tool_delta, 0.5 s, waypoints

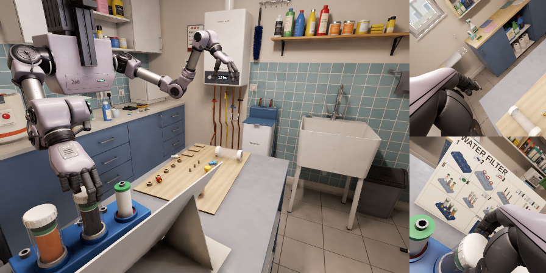R -299 318 459, -1 100 -1, 79 0 -62, 60, tips 15 9 124, 24 84 125, 5 84 125, -11 40 66, -27 37 60. L 98 73 1109, 0 100 0, -82 0 57, 96, tips 15 12 123, 26 -105 124, 5 -106 125, -16 -106 122, -40 -102 103. Base. Camera 496, 0 33 94, 100 -1 0

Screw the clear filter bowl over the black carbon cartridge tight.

R501498499499501394493t500505500i499495500m500496500r500500499l500500500 L500500500t500500500
